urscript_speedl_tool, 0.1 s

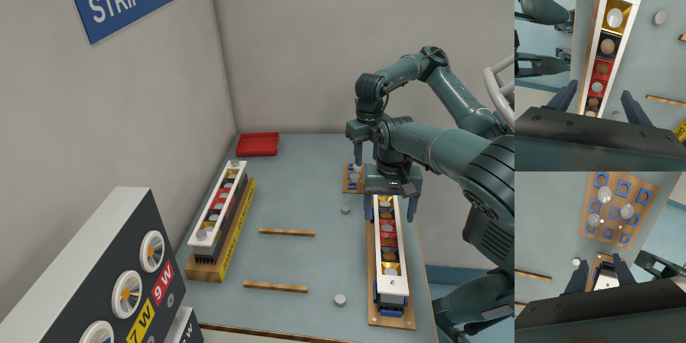R 231 587 879, 0 100 1, 95 0 30, 44. L 223 589 648, -1 100 0, -98 -1 21, 80. Base. Camera 715, -7 56 83, 99 12 0

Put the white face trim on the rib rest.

speedl(in_tool([0.061, 0.085, -0.005, 0.01, -0.04, 1.40]), a=5) # right
rq_move(153) # right
speedl(in_tool([-0.007, -0.002, 0.005, 0.00, 0.00, 0.00]), a=5) # left
rq_move(70) # left
set_base([0.000, 0.000, 0.00])
